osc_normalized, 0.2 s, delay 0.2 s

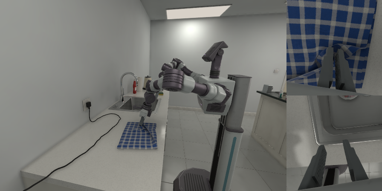R 500 -170 1041, 25 5 -97, 13 -99 -2, 36. L 560 216 939, 27 -2 -96, -5 -100 0, 7. Camera 367 1038 1387, 20 -94 -26, -98 -21 1

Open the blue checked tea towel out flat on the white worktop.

[0.000, 0.000, 0.000, 0.000, 0.000, 0.000, 0.31, 0.030, 0.012, -0.014, 0.000, 0.000, 0.000, 0.92]
